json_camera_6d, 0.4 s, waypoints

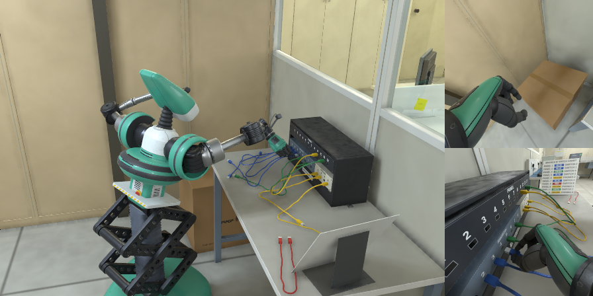R 357 33 2155, 63 64 43, 25 35 -90, 1, tips 18 35 124, 16 58 126, 6 45 63, -10 43 56, -22 42 51. L -225 -182 2392, 22 90 38, -10 41 -91, 14, tips 15 -27 124, 15 -68 126, 6 -43 74, -10 -40 66, -21 -39 59. Base. Camera 1776, 0 -91 -41
{"right": {"position": [0.357, 0.033, 2.155], "rotation": [0.732, -0.678, -0.065, 0.247, 0.354, -0.902], "gripper": 0.001, "thumb": [0.018, 0.035, 0.124], "index": [0.016, 0.058, 0.126], "middle": [0.006, 0.045, 0.063], "ring": [-0.010, 0.043, 0.056], "little": [-0.022, 0.042, 0.051]}, "left": {"position": [-0.225, -0.182, 2.392], "rotation": [0.971, -0.158, -0.181, -0.103, 0.405, -0.908], "gripper": 0.014, "thumb": [0.015, -0.027, 0.124], "index": [0.015, -0.068, 0.126], "middle": [0.006, -0.043, 0.074], "ring": [-0.010, -0.040, 0.066], "little": [-0.021, -0.039, 0.059]}, "base": [0.000, 0.000, 0.000]}

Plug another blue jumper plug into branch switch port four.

{"right": {"position": [0.357, 0.034, 2.155], "rotation": [0.729, -0.682, -0.065, 0.252, 0.355, -0.900], "gripper": 0.000, "thumb": [0.016, 0.044, 0.121], "index": [0.018, 0.046, 0.122], "middle": [0.006, 0.045, 0.063], "ring": [-0.010, 0.043, 0.055], "little": [-0.021, 0.041, 0.052]}, "left": {"position": [-0.225, -0.182, 2.392], "rotation": [0.971, -0.158, -0.181, -0.103, 0.405, -0.909], "gripper": 0.014, "thumb": [0.015, -0.026, 0.124], "index": [0.015, -0.068, 0.126], "middle": [0.006, -0.043, 0.074], "ring": [-0.010, -0.040, 0.066], "little": [-0.021, -0.039, 0.059]}, "base": [0.000, 0.000, 0.000]}
